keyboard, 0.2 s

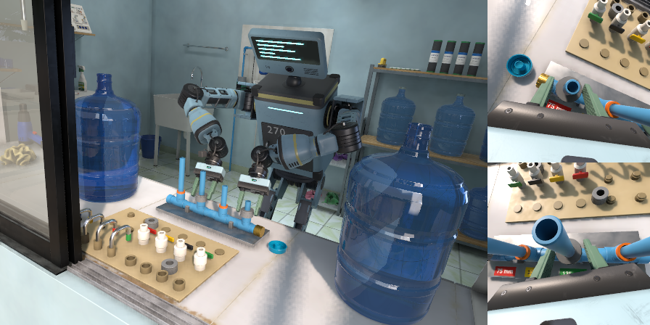R -111 511 1211, -21 75 -62, -95 0 32, 55. L 63 512 1110, -19 79 -58, -95 0 31, 55. Base. Camera 608, 3 29 96, 100 -10 0

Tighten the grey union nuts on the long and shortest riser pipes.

R> w1 k1 q14 L> f1 k2 q14
